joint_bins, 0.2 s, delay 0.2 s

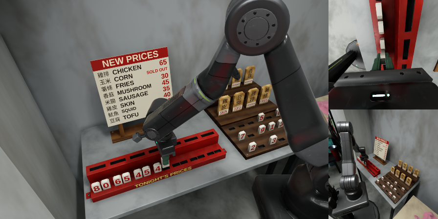R joints -78 43 93 0 44 -34, 224 445 50, 0 0 -100, 93 36 0, 11. Torso joints 490. Base. Camera -294 399 685, 79 5 -61, 3 -100 -5

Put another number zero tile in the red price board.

128 128 128 128 128 128 0 128 128 128 128
